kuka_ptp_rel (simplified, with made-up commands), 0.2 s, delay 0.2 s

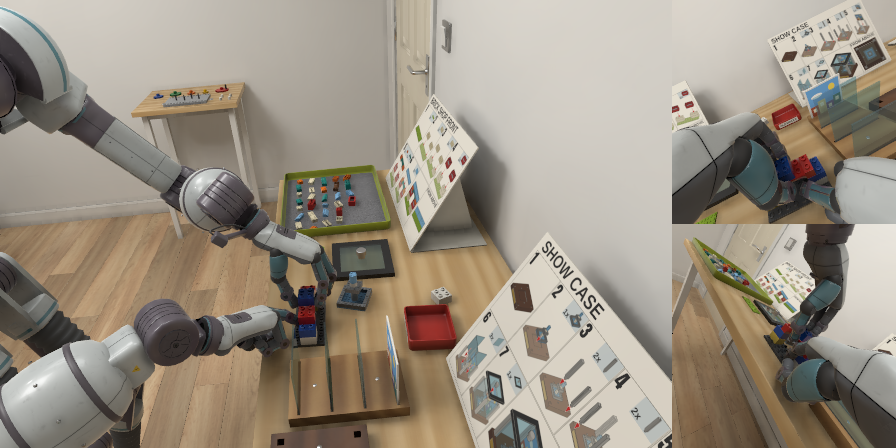R joints 26 37 -32 120 31 -49 -1, 581 -88 -4, 25 11 -96, 70 67 26, 0, tips 45 95 117, 41 144 146, 7 50 80. L joints 46 25 -47 118 6 -87 61, 640 2 71, 9 -14 -99, -99 -9 -8, 29, tips 21 -33 153, 30 -82 156, 6 -83 155. Torso joints 503. Camera 809 -729 690, -11 85 -52, 99 8 -8

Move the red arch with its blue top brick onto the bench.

R: PTP_REL {A1 -0.01, A2 0.02, A3 0.03, A4 0.06, A5 -0.01, A6 -0.02, A7 0.01}
R: SET_index({index_x -1.0, index_y -5.7, index_z 1.6})
L: PTP_REL {A1 0.02, A2 -0.01, A3 0.00, A4 0.06, A5 -0.02, A6 -0.05, A7 0.00}
L: GRIP(10.7)
L: SET_thumb({thumb_x 4.2, thumb_y -31.9, thumb_z -13.2})
L: SET_index({index_x -0.8, index_y 21.1, index_z -8.7})
L: SET_middle({middle_x -0.1, middle_y 11.7, middle_z -5.3})
